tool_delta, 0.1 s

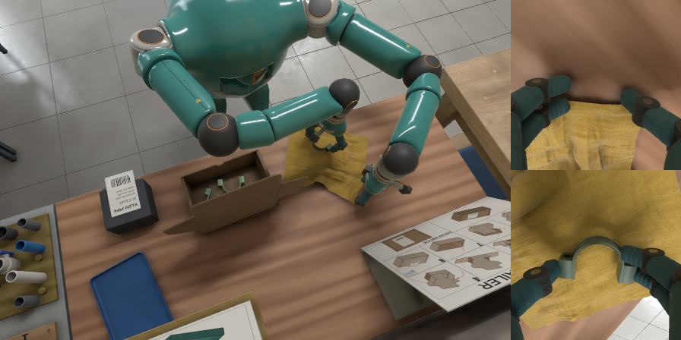R 211 827 412, 1 100 -1, -77 1 64, 58, tips 0 -40 145, 12 29 145, -12 41 146. L 324 850 265, 0 100 1, -52 0 -86, 45, tips 0 31 144, 12 -30 145, -12 -31 145. Base. Camera 1646, 1 93 36, 100 -1 0

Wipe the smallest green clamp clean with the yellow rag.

R514447504500500500485t500533491i500481495m500469494 L503500513499500500503t500502501i500499501m500500502 B500500500
